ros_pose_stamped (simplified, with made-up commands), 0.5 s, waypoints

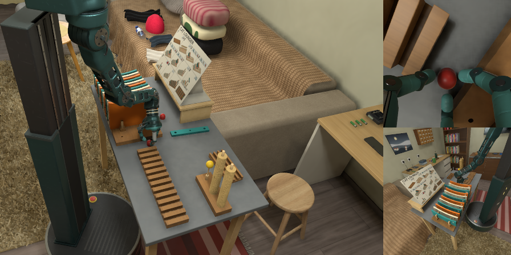R 247 249 795, -5 -7 -100, -51 86 -4, 39, tips 0 -28 152, 24 14 152, -24 14 153. Base. Camera 496 -981 2014, -3 75 -66, 98 14 11
pose: {position: {x: 0.2468, y: 0.2490, z: 0.7951}, orientation: {x: 0.266, y: -0.963, z: 0.029, w: 0.033}}
gripper: {position: 0.0392}
thumb: {thumb_x: 0.0000, thumb_y: -0.0279, thumb_z: 0.1521}
index: {index_x: 0.0240, index_y: 0.0138, index_z: 0.1524}
middle: {middle_x: -0.0243, middle_y: 0.0141, middle_z: 0.1527}
base: {forward: 0.0000, left: 0.0000, turn_left: 0.000}

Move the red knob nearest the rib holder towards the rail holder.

pose: {position: {x: 0.2471, y: 0.2495, z: 0.7851}, orientation: {x: 0.266, y: -0.963, z: 0.028, w: 0.032}}
gripper: {position: 0.0357}
thumb: {thumb_x: 0.0000, thumb_y: -0.0259, thumb_z: 0.1521}
index: {index_x: 0.0220, index_y: 0.0128, index_z: 0.1524}
middle: {middle_x: -0.0214, middle_y: 0.0121, middle_z: 0.1527}
